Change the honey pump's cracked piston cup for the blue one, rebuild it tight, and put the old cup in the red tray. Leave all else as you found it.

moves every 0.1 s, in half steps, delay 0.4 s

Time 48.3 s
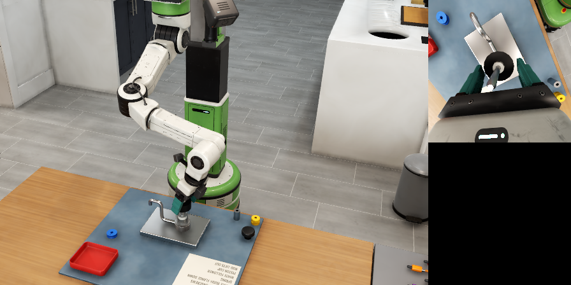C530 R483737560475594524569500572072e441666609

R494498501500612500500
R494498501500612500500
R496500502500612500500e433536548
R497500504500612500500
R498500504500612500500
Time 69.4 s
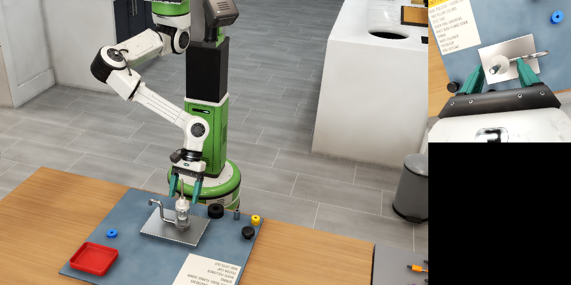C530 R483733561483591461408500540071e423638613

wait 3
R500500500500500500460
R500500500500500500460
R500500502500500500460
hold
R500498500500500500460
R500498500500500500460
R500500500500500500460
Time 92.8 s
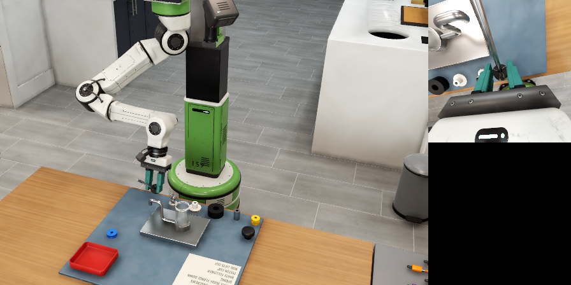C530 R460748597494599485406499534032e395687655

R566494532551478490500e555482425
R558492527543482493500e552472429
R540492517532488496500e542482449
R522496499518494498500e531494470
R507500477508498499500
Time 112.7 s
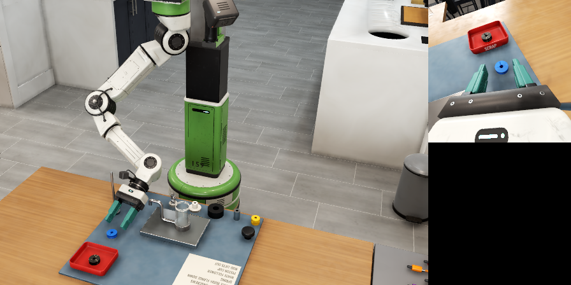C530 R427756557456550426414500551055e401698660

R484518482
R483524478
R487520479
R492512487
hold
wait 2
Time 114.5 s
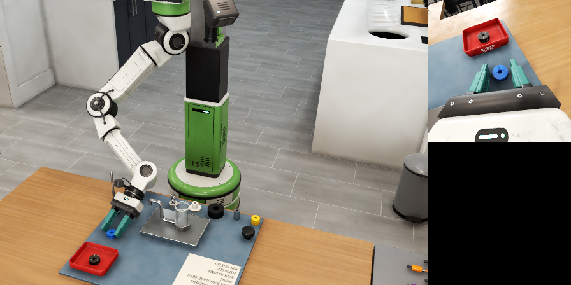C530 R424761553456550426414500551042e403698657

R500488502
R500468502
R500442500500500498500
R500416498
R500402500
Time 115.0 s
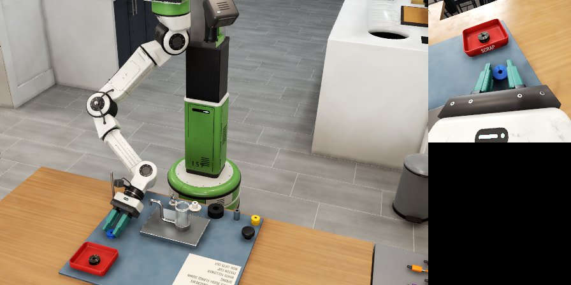C530 R424760553456550426414500551032e403698657

R498396500
R500396500
R500394500
R500396504
R499396508
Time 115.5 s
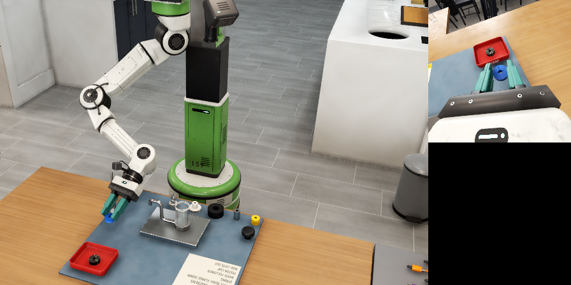C530 R424741553456551426414500551032e397691658

R497406529500506500500
R495424557500510500500
R494450581500514502500
R490476596500518502500
R492506596500518500500e491518543
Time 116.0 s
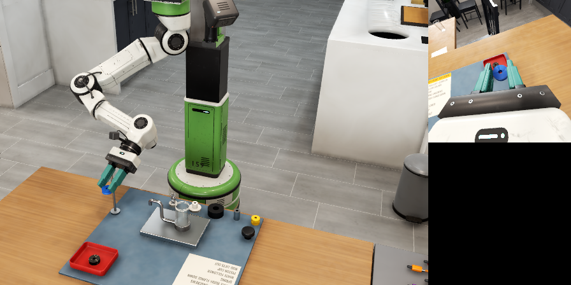C530 R423714554456550426414500551032e390679657

R492532586500516500500
R495546561500512500500
R498548532
R499538512
hold
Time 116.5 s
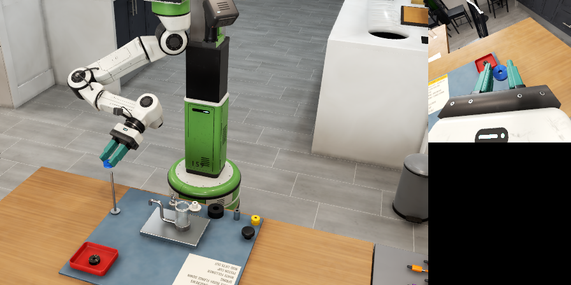C530 R422707576447550432421500562032e386678666

hold
R500500500
hold
hold
hold
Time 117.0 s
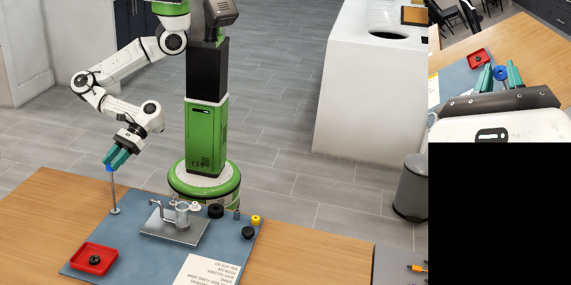C530 R421715583444550434424500565032e386683671

hold
R500510500
R500522500
R500534500
R500542500
R500554500500500502500
R500568500
R500574500
R500574500
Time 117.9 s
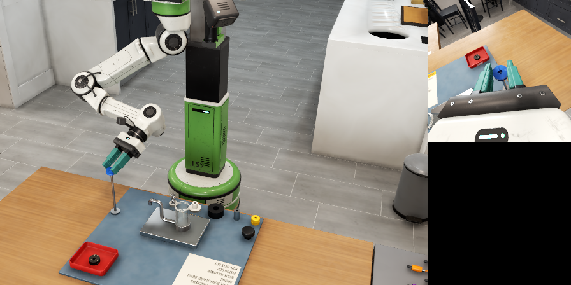C530 R421719582444550434424500565032e387685672

R500574500
R500574502502500498500
R500574500
R500574500
R500570500
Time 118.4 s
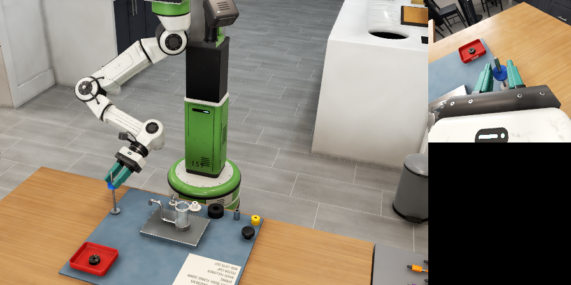C530 R421734582443549434424500565032e390690673

R500564500
R500548500
R500532500
hold
hold
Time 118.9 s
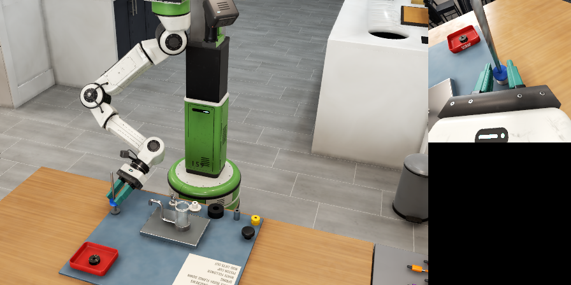C530 R421754582443549434424500565032e395697673

hold
hold
hold
hold
hold
R500500500500500500500
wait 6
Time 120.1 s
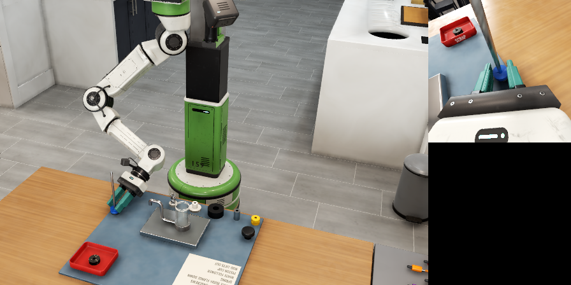C530 R421759582443550434424500565032e396698673

hold
R500500500500500500520
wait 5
R502496504
R514488518
R531476537
R551462552
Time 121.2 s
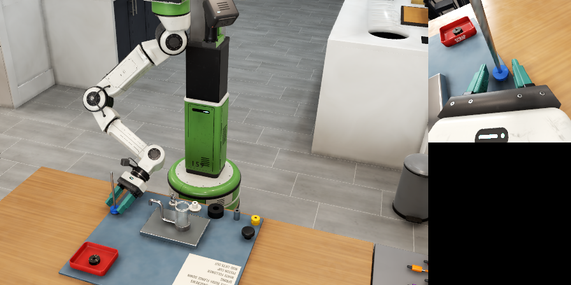C530 R421759582443550434424500565052e396698672

R568454560500498500500
R589460550500492500500
R603470536500486500500
R613482520500484500500
R616488512500482500500
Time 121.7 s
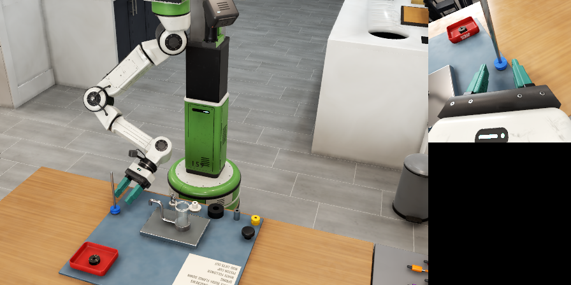C530 R429753591444550434424500565052e396699675

R618494508500480500500
R610498507500480500500e558538467
R587500505500484500500e550532478
R561500505500490500500
R531500502
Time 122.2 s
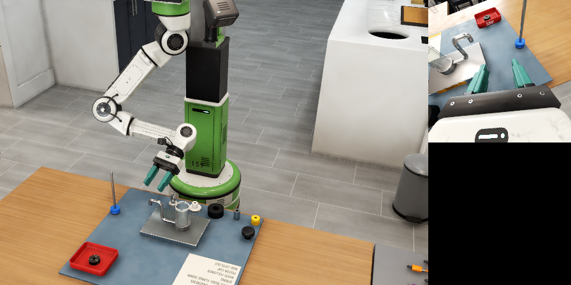C530 R460747598455550426415500552052e408708667

hold
hold
hold
R500498500
hold
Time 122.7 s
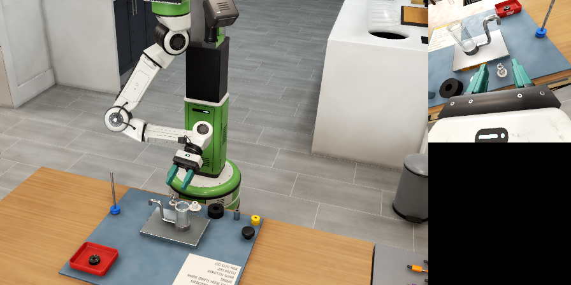C530 R474747600461550423411500545052e416713663

hold
R500502498500500500489
R497518492
R492534487
R490548481
R489552479500498500500
R492548481
R492536487
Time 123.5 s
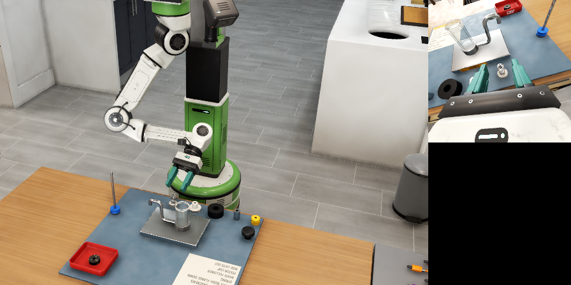C530 R474749598461550423411500545047e416713663

R497520492
hold
hold
R500500502
hold
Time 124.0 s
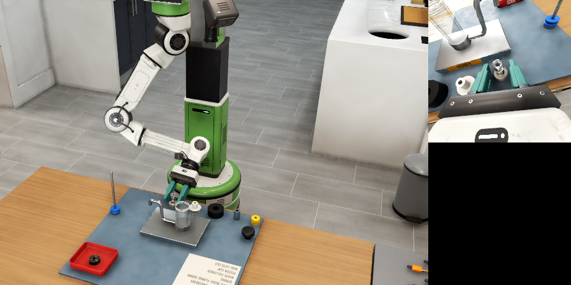C530 R471760594461550422411500545041e416713663

hold
hold
R500498500500500500460
hold
hold
R500500500
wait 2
R498486500
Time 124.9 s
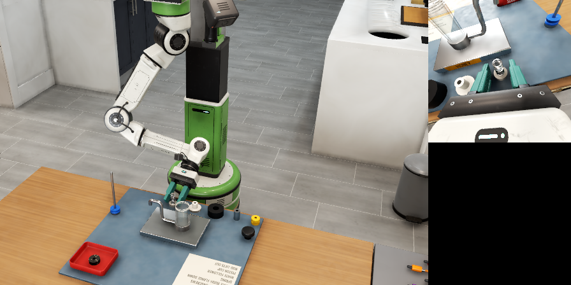C530 R471761594461550422411500545037e416713663

R496464500
R480440498500504500500
R451424496500510500500
R427416493500512500500e452466518
R416420492500514500500
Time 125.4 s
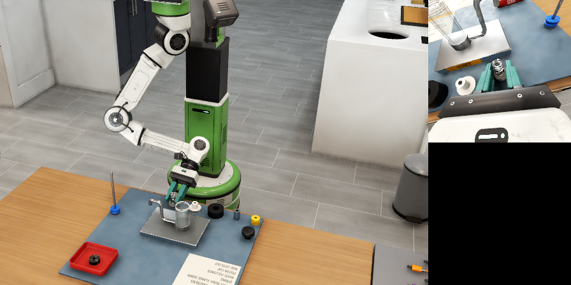C530 R471759594461550422411500545028e416713663

R410422493498514500500
R410424493498514500500
R410424493500514500500
R412424493500516500500
R411428485500514502500
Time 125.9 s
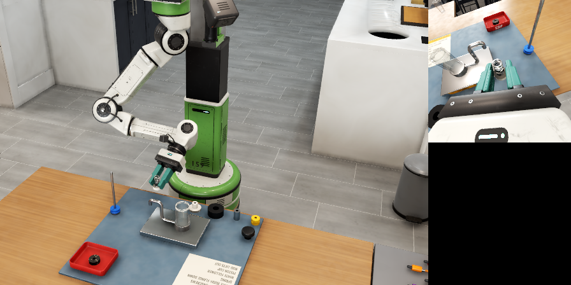C530 R455739592455550427415500553028e406706665

R410438473500512502500
R421456465500508500500
R441476463e487478508
R464490470498502500500
hold
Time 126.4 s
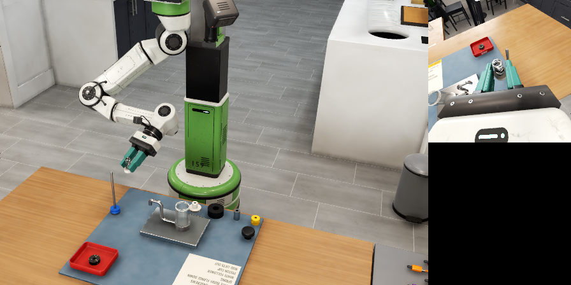C530 R432720589446550433422500563028e393694672

hold
R502500500
hold
hold
hold
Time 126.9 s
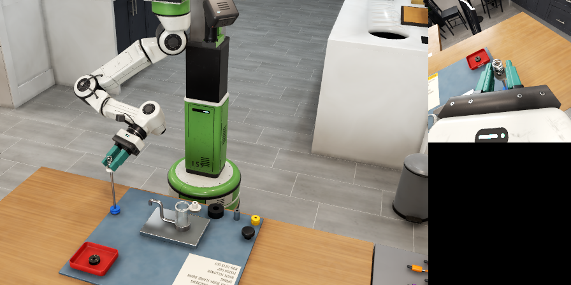C530 R420715582444550434424500565028e389689674

hold
R500508502
R502518502
R502528500
R500536500
R500552500502500500500
R500568502
R502578500
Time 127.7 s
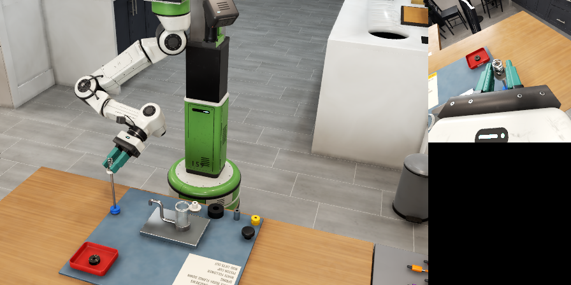C530 R421718582444550434424500565028e389689674

R500580500
R500582500
R500580502
R500572502
R500564502500500500500
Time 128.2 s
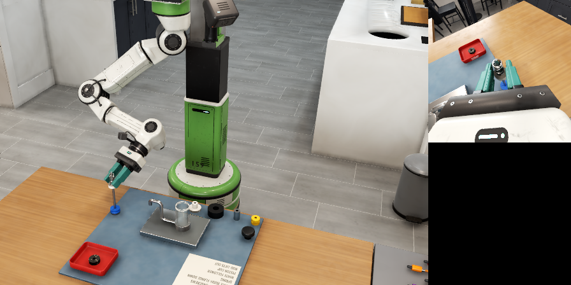C530 R421735582443550435424500565028e392694676

R500546500
R500528500
R500512500
hold
hold
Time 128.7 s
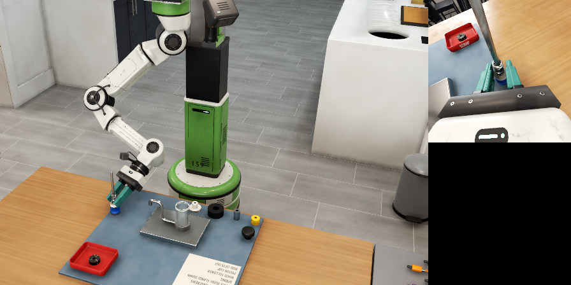C530 R421754582443550435424500565028e396700676

R500500500500500500500
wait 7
R500500500500500500514
hold
hold
hold
hold
hold
R500496500502500498500
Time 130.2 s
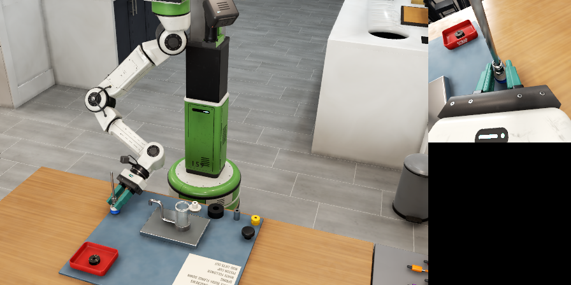C530 R421756582443550434424500565028e397701676

R500492502511500491500
R500486502520500483500
R500480502524500479500
R502478502527500477500
R502476504527500477500
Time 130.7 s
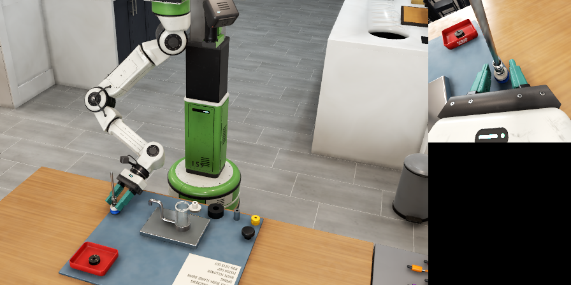C530 R421756582444551435424500565042e397701676

R504476503527500477500
R502474504527500477500
R504474503527500477500
R502478504526500479500
R502482504520500481500
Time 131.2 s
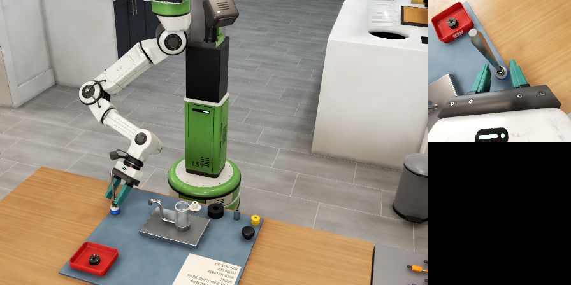C530 R421750583456575450424500565042e392695675

R502488502511500489500
hold
hold
hold
hold
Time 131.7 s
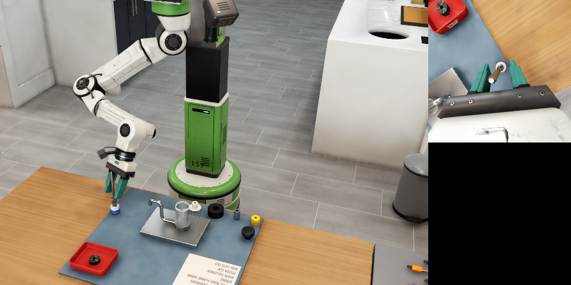C530 R422745583472590467424500565042e389687672

hold
hold
R500500500500500500460
R500500500500500500460
R500500500500500500460
hold
hold
R500498500500500500462
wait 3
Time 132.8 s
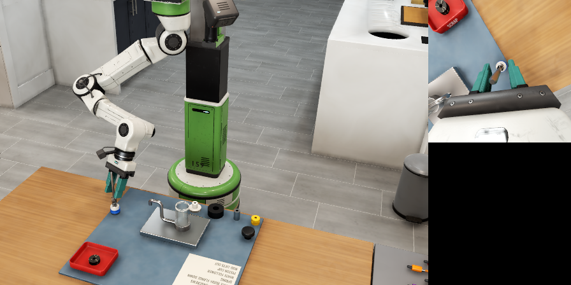C530 R422745583472591468424500565028e389687671

hold
R500494502
R502474500
R508450497
R527428489500496500500
R550416482500492500500
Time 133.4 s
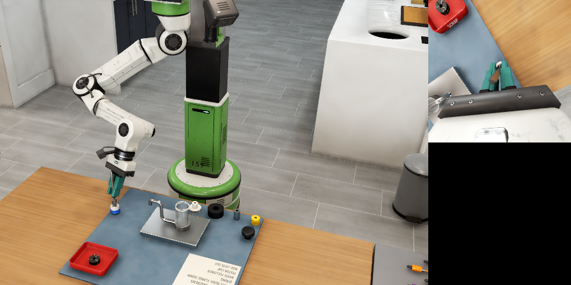C530 R422745583472591468424500565011e388687671

R566416476500490500500
R573422471500490500500
R581430468500490500500
R588440465500488500500e530456412
R594452464500486500500e533444409
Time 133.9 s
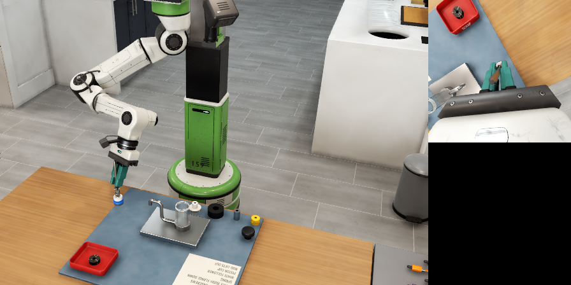C530 R427731581474591467422500563011e388682665

R596464462500486500500
R600478462500486500500
R602492461498486500500
R602506461498486500500
R594516464500486500500
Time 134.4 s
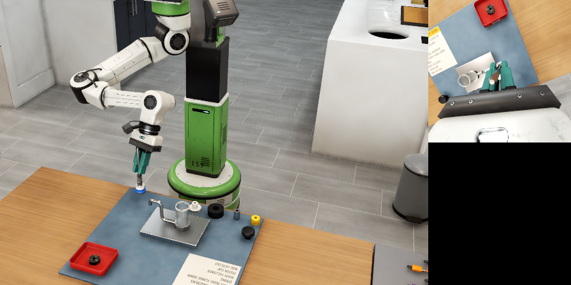C530 R449714573477591465416500555011e394671644

R575518473500488500500
R550516482
R525508491
R508502497500498498500
hold
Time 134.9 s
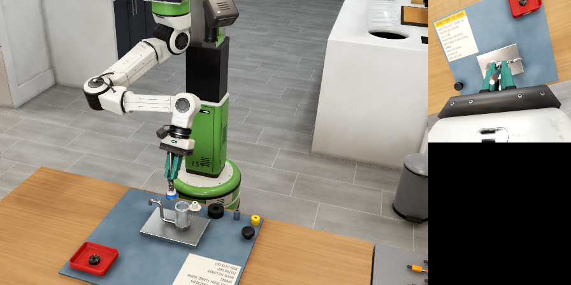C530 R478714562481591462410499543011e414670623

hold
hold
hold
hold
hold
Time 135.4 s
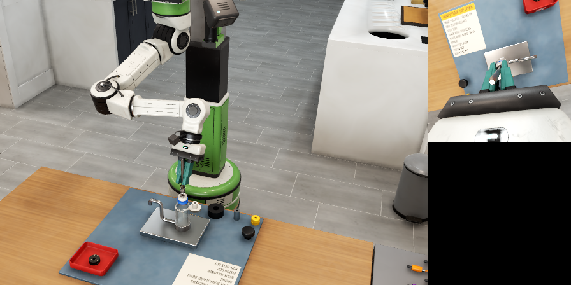C530 R483716560483591462408500540011e416670622

R498502500
R498506500498500502500
R498508500
R500508500
R500508500
R500508500
R500508500
R500508500
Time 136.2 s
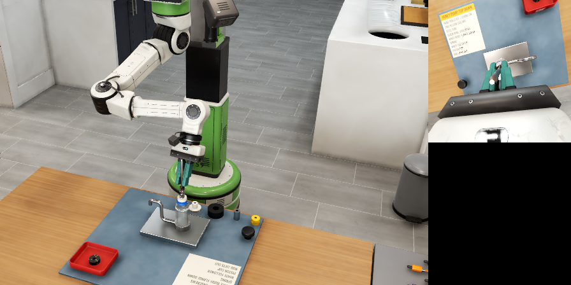C530 R482717560482590461408500540011e416671622

R500508500
R500508502
hold
hold
R500500500
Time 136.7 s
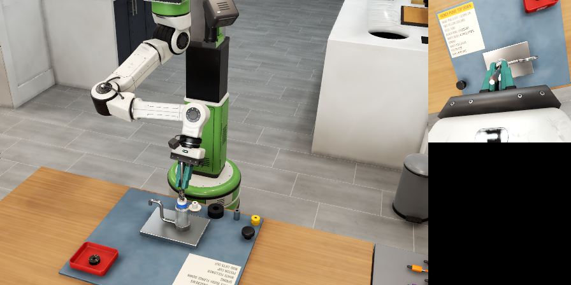C530 R482719560482590461408500540011e417672622

R500512500
R500528500
R500538500
R500542502
R500540502
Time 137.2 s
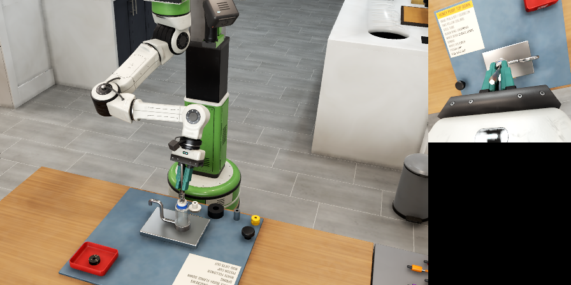C530 R482721560482590461408500540011e417673623

R500536500
R500526500
R500518502
hold
R500500500
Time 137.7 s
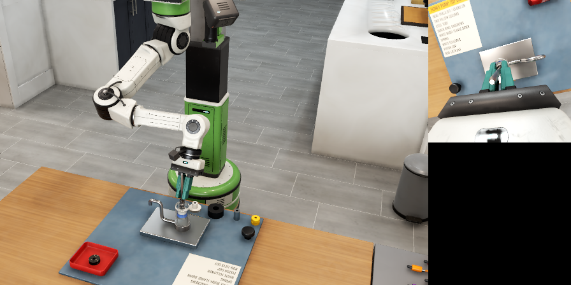C530 R482730560482590461408500540011e417678624

hold
hold
R500500500500500500533
hold
hold
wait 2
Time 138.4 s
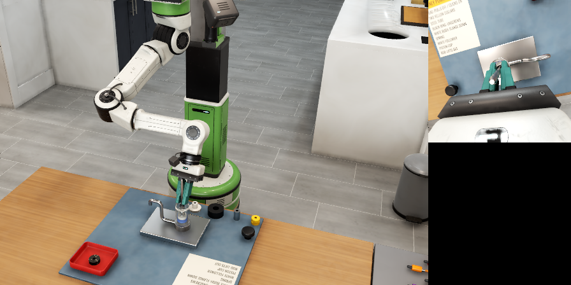C530 R482735560482590461408500540011e418680625

hold
hold
hold
hold
hold
